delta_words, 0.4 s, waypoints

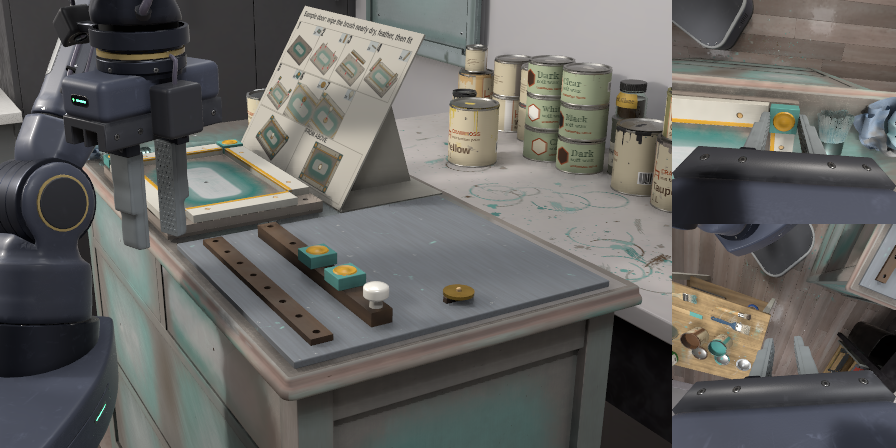R -141 243 658, -1 100 0, 62 1 78, 26. L -387 431 1538, 0 100 0, -46 0 89, 37. Base. Camera 480, 0 35 94, 100 1 0

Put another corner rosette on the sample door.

R right 0 tipaway 0 L left 1 away 1 tipaway 0 open 15 B500500500
